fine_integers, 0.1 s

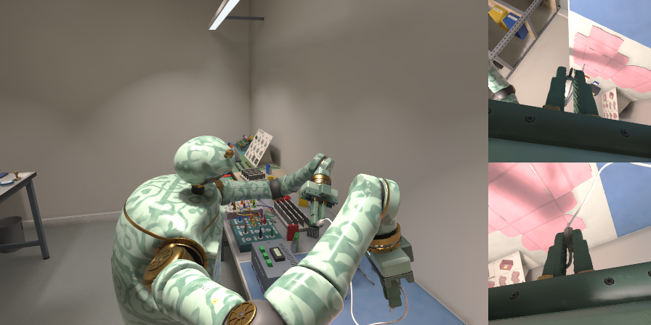R 522 -296 332, 29 0 -96, 0 100 0, 10. L 456 40 308, -19 -76 -62, 93 7 -36, 11. Base. Camera 258 -752 730, -3 96 -28, 100 3 -1
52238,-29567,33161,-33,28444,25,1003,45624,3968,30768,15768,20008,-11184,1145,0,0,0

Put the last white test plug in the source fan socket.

52183,-29444,33230,-35,28438,6,45,45569,4086,30800,15761,19992,-11189,45,-381,874,0
